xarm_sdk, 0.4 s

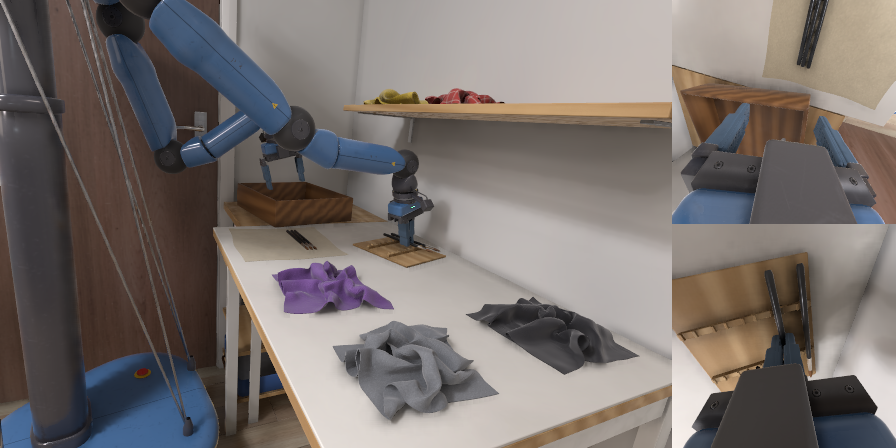R 725 -282 28, 24 3 -97, 96 12 24, 7. L 489 29 148, 25 -4 -97, -96 14 -26, 94. Base. Camera -46 -1047 336, 55 80 -25, 83 -54 8
right.set_servo_cartesian([725.2, -281.7, 28.2, 166.1, 0.0, 97.2])
right.set_gripper_position(61)
left.set_servo_cartesian([489.1, 28.9, 147.9, -165.2, 0.0, -98.2])
left.set_gripper_position(850)
base.move(0.0, 0.0, 0.0)

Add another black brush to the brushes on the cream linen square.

right.set_servo_cartesian([723.2, -281.9, 49.2, 166.1, 0.0, 97.2])
right.set_gripper_position(0)
left.set_servo_cartesian([489.0, 28.8, 148.0, -165.2, 0.0, -98.2])
